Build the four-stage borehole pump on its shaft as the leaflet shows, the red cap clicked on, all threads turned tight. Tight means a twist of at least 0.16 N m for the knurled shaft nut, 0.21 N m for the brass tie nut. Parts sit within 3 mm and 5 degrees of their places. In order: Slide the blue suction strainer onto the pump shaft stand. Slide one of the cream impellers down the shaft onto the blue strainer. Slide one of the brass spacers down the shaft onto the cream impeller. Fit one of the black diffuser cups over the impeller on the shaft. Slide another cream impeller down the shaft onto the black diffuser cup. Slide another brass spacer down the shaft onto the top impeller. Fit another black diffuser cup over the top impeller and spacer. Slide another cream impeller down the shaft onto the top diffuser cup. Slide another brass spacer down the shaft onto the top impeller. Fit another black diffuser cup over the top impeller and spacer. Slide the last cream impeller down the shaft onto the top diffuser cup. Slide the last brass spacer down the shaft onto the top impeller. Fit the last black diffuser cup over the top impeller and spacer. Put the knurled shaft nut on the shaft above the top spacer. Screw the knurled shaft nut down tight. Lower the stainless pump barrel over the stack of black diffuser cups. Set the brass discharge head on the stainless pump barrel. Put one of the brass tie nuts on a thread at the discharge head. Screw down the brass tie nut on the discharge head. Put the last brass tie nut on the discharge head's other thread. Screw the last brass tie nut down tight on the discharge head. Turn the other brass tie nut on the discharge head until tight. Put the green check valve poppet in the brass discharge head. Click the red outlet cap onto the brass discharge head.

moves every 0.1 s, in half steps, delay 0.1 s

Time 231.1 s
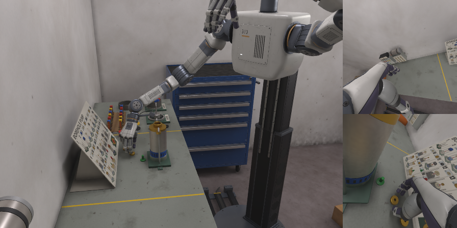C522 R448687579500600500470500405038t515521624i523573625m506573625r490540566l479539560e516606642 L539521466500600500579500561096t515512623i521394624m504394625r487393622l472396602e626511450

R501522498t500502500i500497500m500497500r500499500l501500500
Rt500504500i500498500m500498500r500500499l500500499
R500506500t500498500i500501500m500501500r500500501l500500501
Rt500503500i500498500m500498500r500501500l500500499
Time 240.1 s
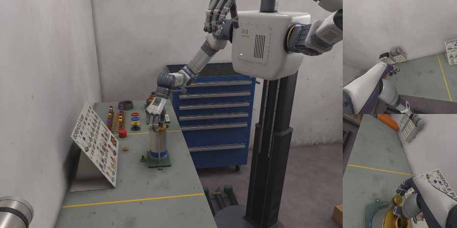C522 R485643553500600501471501404034t515523624i524571625m507572625r490540566l478539559e519603653 L539521466500600500579500561096t515512623i521394624m504394625r487393622l472396602e626511450

R498500499498390499500
R498500499498386499500t500505500i500496500m500496500
R498498499498386499500
R501498498499390497500t500505500i500496500m500496500
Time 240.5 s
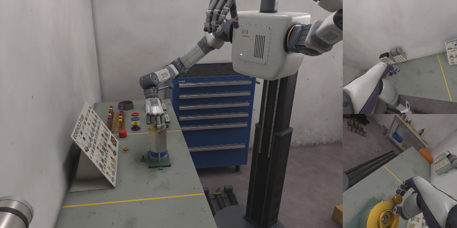C522 R485643554499600500547501411027t515526624i524568625m507569625r490540566l478539559e507596646 L539521466500600500579500561096t515512623i521394624m504394625r487393622l472396602e626511450

R502498496499406497500t500504500i500496500m500496500
R501498498501426498500t500504500i500496500m500496500
R500500500500456500500t499499500i499500500m500496500
R499500502500486500500t500503499i499499500m500499500
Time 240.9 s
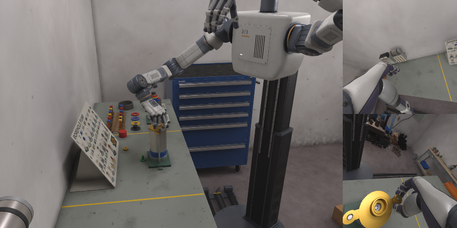C522 R485643553500600499585500447023t516528625i524566625m506565625r490540566l478539559e501594634 L539521466500600500579500561096t515512623i521394624m504394625r487393622l472396602e626511450

R499500502500520500500t500508498i499497499m500498499r500500499l501500499
R499500502500546500500t501512496i500494498m500497498r500500497l501500497
R499500502500574500500t501511497m500496498
R500500500500596500500t502511497m500495498r500500497
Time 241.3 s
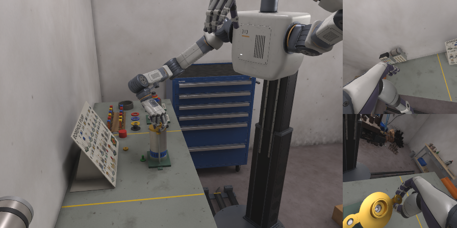C522 R485643553500600500567500426020t514530624i524565625m507565625r490540563l479539557e504595640 L539521466500600500579500561096t515512623i521394624m504394625r487393622l472396602e626511450

R500500500500610500500t502510498i499494499r500500497l500500498e546514577
R502500501500612500500l500500498
R502500501500614500500r500500497l501501498e555526546
R501500498500612500500r500501497l501501498
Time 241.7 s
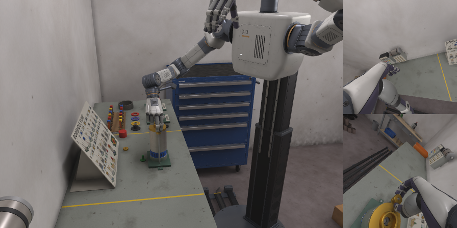C522 R485643554500600500497500400020t514530624i525566625m507565625r490540560l479540555e514599653 L539521466500600500579500561096t515512623i521394624m504394625r487393622l472396602e626511450

R501500498500612500500e573562491
R501500498500612500500t503510497r500501498l500500498
R498500499500612500500
R498500499500614500500
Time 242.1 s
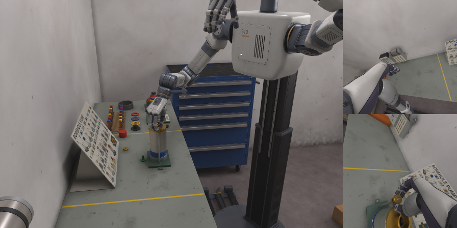C522 R485643553501600499427500431020t515530624i524565625m507564625r491541557l479540552e529612648 L539521466500600500579500561096t515512623i521394624m504394625r487393622l472396602e626511450

R498500499502614501500t503511497i498494498r499501499l500501499
R501500498503614499500m499498500
R500500496503596499500
R500500496503574499500t503509498i499496499m500499500r500501499
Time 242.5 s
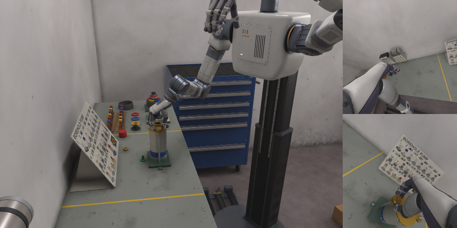C522 R485643554500600499400500498019t514529624i523564625m506562624r490542557l479541551e542622627 L539521466500600500579500561096t515512623i521394624m504394625r487393622l472396602e626511450

R499500497502544501500t501504500i500498500m501500500r500501500
Rt501499500i500501500m501501500r500499500
Rt501498500i500503500m500503500
Rt501496500i500506500m500505500
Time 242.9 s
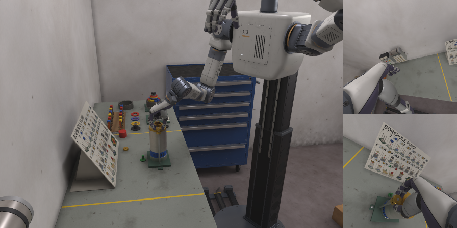C522 R485643554499600499402500518023t514526625i523565625m507564624r490541557l479541551e544623621 L539521466500600500579500561096t515512623i521394624m504394625r487393622l472396602e626511450

Rt501495499m500506500r500500503l500500502
Rm500505500r500499504l500499503
Rt501498500i500502500m500503501r500499507
Rm500502501l501498505
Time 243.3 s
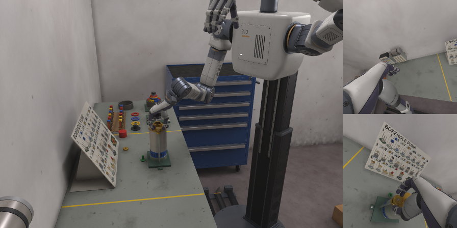C522 R485643553500600499402500518033t515522624i524571625m507570625r490540561l478541554e544623620 L539521466500600500579500561096t515512623i521394624m504394625r487393622l472396602e626511450

R500500500501496498500r500500504
R500500500500478500500l500499504e487496527
R500500500500454500500r500500502l500500502
R499502502500424500500
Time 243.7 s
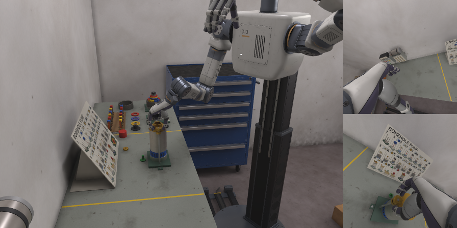C522 R485643553500600500400500502034t515522624i524571625m507571625r490540565l479539559e542623625 L539521466500600500579500561096t515512623i521394624m504394625r487393622l472396602e626511450

R499500502500402500500
R499500502500390500500e437448612
R500500500498388499500
R500500500498390499500
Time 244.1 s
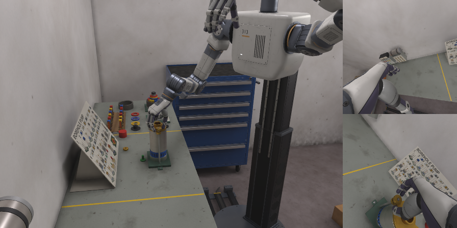C522 R485643553500600501423500436034t515522624i524571625m507571625r490540566l479539559e530613645 L539521466500600500579500561096t515512623i521394624m504394625r487393622l472396602e626511450

R500500500498388499500
R500498500498386499500
R497498501498388499500e425434508
R497498501498388499500
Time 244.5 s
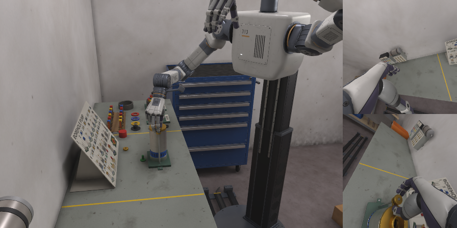C522 R485643553499600501490501401034t515522624i523571625m507571625r490540566l479539559e514598654 L539521466500600500579500561096t515512623i521394624m504394625r487393622l472396602e626511450

R498500499498388499500t500505500i500496500m500495500
R498500499499388497500
R501500498499390497500t499505500i500496500m500495500
R501498498499404497500t500505500i500495500m500495500
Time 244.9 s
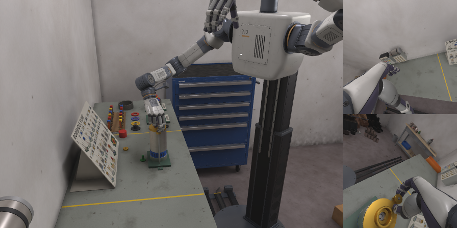C522 R485643554500600500562500422026t515527624i524568625m507567626r490540566l479539559e504594642 L539521466500600500579500561096t515512623i521394624m504394625r487393622l472396602e626511450

R501498498500426500500t500504500m500499500
R500498500500458500500t500504500i501500500
R501500503500486500500t500503499i500498499m500497499
R501500503500520500500t500508498i499497499m500494498r500501498l500500498
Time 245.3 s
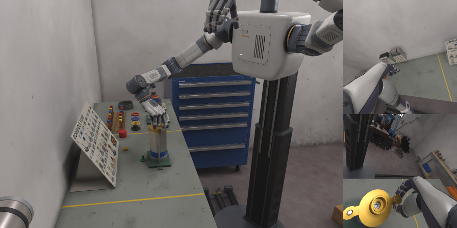C522 R485643553500600499585499447022t515529625i524566625m507566626r490540566l479539559e501593634 L539521466500600500579500561096t515512623i521394624m504394625r487393622l472396602e626511450

R502500501502546501500t500506498m500495498r500500497
R499500502502574501500t501507498r500500497l501500497
R499500502500596500500t502508498i500497499m499494498r500500497
R499500502498610499500t502510497i500496499r500500497l501501498
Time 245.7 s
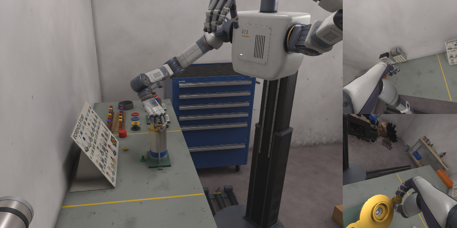C522 R485643553500600500553500415021t515529624i524565625m506565625r490540563l479539556e505594645 L539521466500600500579500561096t515512623i521394624m504394625r487393622l472396602e626511450

R499500502498614499500t501510497m500493498r500500497l500500498e548514567
R500500500500610500500m500494498r500500497l500500498
R501500498500610500500i498495499l500500498e557540524
R501500498499610502500t502509498r500501497l500501498
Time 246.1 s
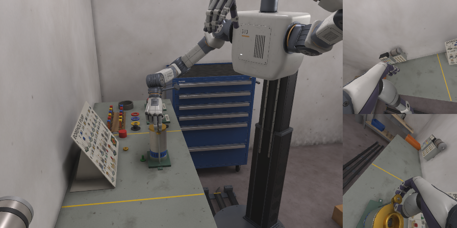C522 R485643553501600500479500402020t515530624i524565625m506564625r490540559l479540554e515599655 L539521466500600500579500561096t515512623i521394624m504394625r487393622l472396602e626511450

R501500498499612502500
R498500499500612500500
R498500499500614500500r499501499l500501499
R498500499502614501500
